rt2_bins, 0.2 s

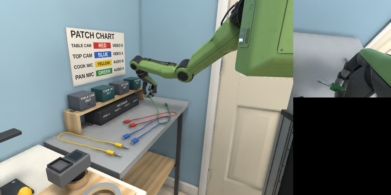R 485 -513 873, 16 2 -99, -83 -55 -14, 9, tips 14 34 124, 23 57 125, 6 59 124, -10 42 56. Base. Camera 279 502 1174, 20 -94 -29, -98 -20 -1

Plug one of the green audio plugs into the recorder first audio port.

0 128 128 128 128 128 128 255 128 128 128 128 128 128 128 128 128 128 128 128 128 128 129
